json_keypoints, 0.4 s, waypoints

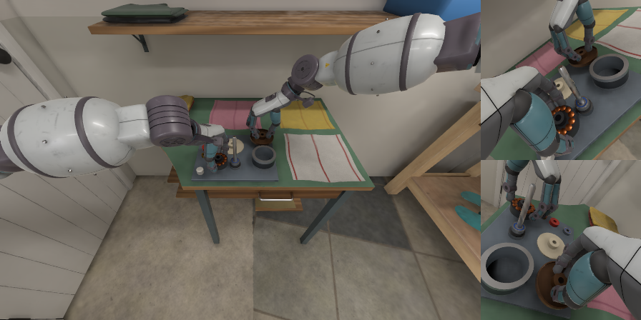R 780 -85 807, 0 0 -100, 18 98 0, 23, tips 21 36 153, 34 78 155, 9 80 154. L 648 76 806, -2 -8 -100, -97 25 0, 56, tips 21 -18 153, 34 -95 155, 9 -95 155. Base. Head 0 48. Camera 254 0 1237, 67 0 -74, 0 -100 0
{"right": {"points": [780.5, -85.0, 927.0, 776.3, -106.3, 807.1, 784.1, -64.1, 807.0], "thumb": [21.2, 35.6, 153.3], "index": [34.1, 77.9, 154.6], "middle": [9.1, 79.9, 153.7]}, "left": {"points": [650.4, 85.5, 926.0, 610.8, 85.2, 806.5, 684.8, 66.0, 806.5], "thumb": [21.0, -18.3, 153.3], "index": [33.6, -95.0, 154.7], "middle": [8.8, -95.4, 154.7]}, "base": [0.0, 0.0, 0.000], "head": [0.001, 0.838]}

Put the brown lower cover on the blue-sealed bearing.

{"right": {"points": [732.4, -61.0, 1048.4, 730.2, -74.8, 928.4, 734.9, -47.3, 928.4], "thumb": [24.2, 45.6, 150.4], "index": [32.9, 71.4, 152.7], "middle": [9.0, 76.2, 152.2]}, "left": {"points": [658.0, 176.3, 970.3, 628.0, 188.6, 850.8, 674.7, 148.6, 850.7], "thumb": [22.9, -30.3, 152.3], "index": [33.2, -90.4, 154.6], "middle": [8.8, -90.5, 153.7]}, "base": [0.1, -0.1, 0.000], "head": [-0.001, 0.838]}
